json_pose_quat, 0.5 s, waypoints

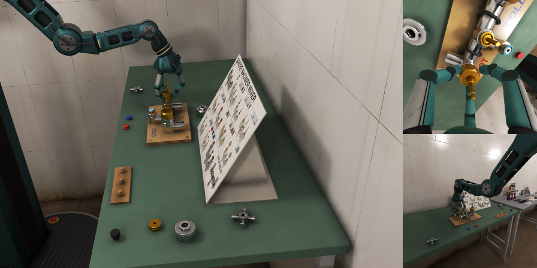R 548 160 943, -13 -1 -99, -98 -11 14, 42, tips 0 -29 153, 26 15 152, -25 15 152. Base. Camera 871 -1159 1544, -13 86 -50, 99 12 -5
{"arm": {"position": [0.548, 0.160, 0.943], "rotation": [0.050, 0.745, -0.663, -0.046], "gripper": 0.042, "thumb": [0.000, -0.029, 0.153], "index": [0.026, 0.015, 0.152], "middle": [-0.025, 0.015, 0.152]}, "base": [0.000, 0.000, 0.000]}

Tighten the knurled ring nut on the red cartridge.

{"arm": {"position": [0.548, 0.160, 0.942], "rotation": [0.050, 0.745, -0.664, -0.045], "gripper": 0.020, "thumb": [0.000, -0.011, 0.146], "index": [0.005, 0.003, 0.143], "middle": [-0.004, 0.002, 0.143]}}
